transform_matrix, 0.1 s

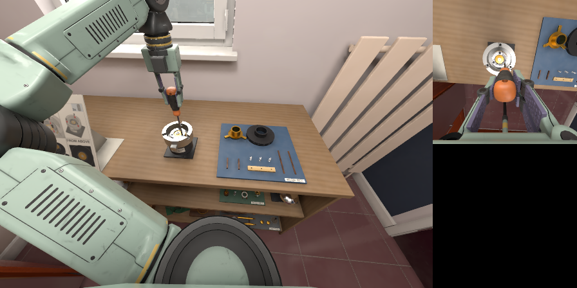R 661 149 268, 0 0 -100, 1 -100 0, 31. Base. Camera 235 1 521, 67 1 -74, 1 -100 0
matrix: 1.000 0.006 -0.003 0.661 0.006 -1.000 -0.002 0.149 -0.003 0.002 -1.000 0.268; gripper: 0.031
base: 0.000 0.000 0.000

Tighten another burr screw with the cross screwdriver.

matrix: 0.867 0.498 -0.001 0.661 0.498 -0.867 -0.003 0.148 -0.003 0.002 -1.000 0.268; gripper: 0.021
